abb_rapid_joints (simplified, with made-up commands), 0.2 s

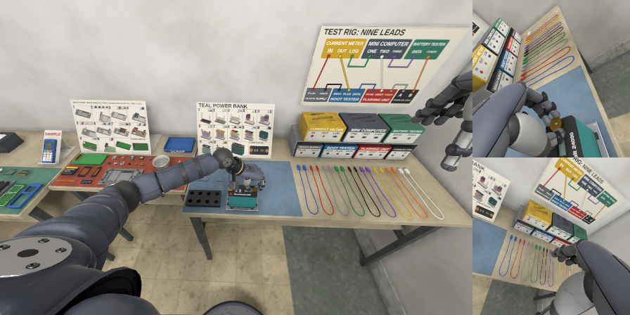R joints 113 53 -69 120 -93 102 -114, 444 -192 560, 0 0 -100, 100 0 0, 96, tips 15 -12 123, 21 106 124, 4 106 125, -13 107 122, -28 104 102. L joints 41 36 -56 87 69 -50 -26, 555 106 119, 4 -7 -100, -50 86 -8, 13, tips 19 -33 124, 24 -63 125, 6 -59 125, -10 -40 62, -20 -39 56. Torso joints 880. Base. Camera 126 28 740, 66 24 -71, 34 -94 0
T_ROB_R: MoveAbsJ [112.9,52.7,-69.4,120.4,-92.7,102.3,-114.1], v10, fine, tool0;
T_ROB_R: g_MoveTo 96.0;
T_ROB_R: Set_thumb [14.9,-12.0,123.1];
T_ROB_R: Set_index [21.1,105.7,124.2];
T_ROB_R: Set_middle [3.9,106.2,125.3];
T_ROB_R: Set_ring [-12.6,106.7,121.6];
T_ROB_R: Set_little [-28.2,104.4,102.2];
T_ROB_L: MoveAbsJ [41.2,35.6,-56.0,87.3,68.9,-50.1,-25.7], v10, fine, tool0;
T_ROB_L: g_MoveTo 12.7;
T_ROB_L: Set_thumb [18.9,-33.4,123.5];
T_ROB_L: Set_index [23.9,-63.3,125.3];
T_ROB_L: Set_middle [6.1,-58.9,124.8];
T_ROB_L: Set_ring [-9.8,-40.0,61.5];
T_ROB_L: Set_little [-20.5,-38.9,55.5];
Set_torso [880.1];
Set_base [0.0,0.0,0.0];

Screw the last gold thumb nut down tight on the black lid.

T_ROB_R: MoveAbsJ [112.9,52.7,-69.4,120.3,-92.8,102.2,-114.2], v10, fine, tool0;
T_ROB_L: MoveAbsJ [42.4,34.6,-55.8,82.6,79.4,-52.2,-41.6], v100, fine, tool0;
T_ROB_L: g_MoveTo 0.0;
T_ROB_L: Set_thumb [17.4,-62.4,110.5];
T_ROB_L: Set_index [20.9,-45.9,118.8];
T_ROB_L: Set_middle [5.0,-45.4,117.7];
T_ROB_L: Set_ring [-9.8,-40.0,58.6];
T_ROB_L: Set_little [-19.8,-38.8,54.3];
Set_base [0.1,0.1,0.0];
